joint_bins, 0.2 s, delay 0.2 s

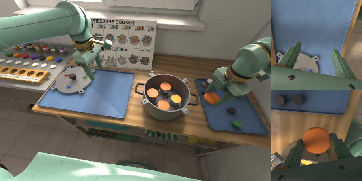R joints 93 61 -89 114 -127 105 90, 450 -286 927, 0 1 -100, -94 -34 0, 58. L joints 101 51 -90 107 127 -110 -6, 485 240 975, 1 -1 -100, -99 13 -1, 66. Torso joints 291. Base. Head 8 54. Camera 157 10 1317, 58 8 -81, 14 -99 0

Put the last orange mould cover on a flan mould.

118 99 133 115 118 131 177 111 128 128 128 128 128 128 128 154 128 128 128 128 128 128
